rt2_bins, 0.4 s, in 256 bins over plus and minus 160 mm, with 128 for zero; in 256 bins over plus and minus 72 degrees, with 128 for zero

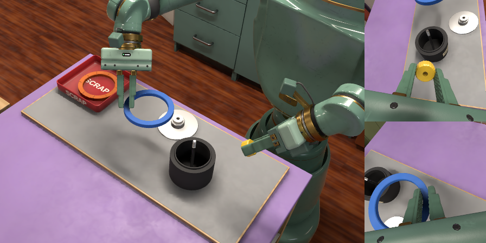R 600 -199 163, 49 46 -74, 70 -72 1, 12. L 520 92 183, 32 -61 -72, -92 -2 -39, 32. Base. Camera 1065 325 847, -54 -42 -73, -66 75 6

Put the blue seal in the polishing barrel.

0 128 203 134 128 128 144 255 128 128 128 128 128 128 204 128 128 128
